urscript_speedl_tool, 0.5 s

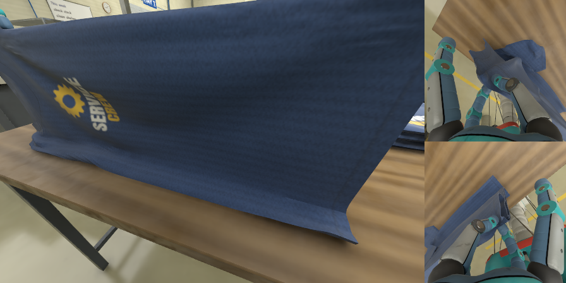R 167 -43 143, 0 100 1, -31 1 -95, 1, tips 0 -2 124, 75 0 122, 0 13 124, -76 0 122. L -426 -44 334, 1 100 0, 31 0 95, 0, tips 0 1 124, 75 0 122, 0 -12 123, -76 0 122. Base. Head 26 32. Camera 197, 0 52 85, 100 0 0

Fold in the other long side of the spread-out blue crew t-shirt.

speedl(in_tool([0.001, 0.069, -0.009, 0.00, 0.00, 0.00]), a=5) # right
rq_move(255) # right
set_thumb([0.000, 0.000, 0.000]) # right
set_index([0.000, 0.000, 0.000]) # right
set_middle([0.000, 0.000, 0.000]) # right
set_ring([0.000, 0.000, 0.000]) # right
speedl(in_tool([0.001, -0.068, -0.009, 0.00, 0.00, 0.00]), a=5) # left
rq_move(255) # left
set_thumb([0.000, 0.000, 0.000]) # left
set_index([0.000, 0.000, 0.000]) # left
set_middle([0.000, 0.000, 0.000]) # left
set_ring([0.000, 0.000, 0.000]) # left
set_base([0.000, 0.000, 0.000])
set_head([0.00, 0.00])
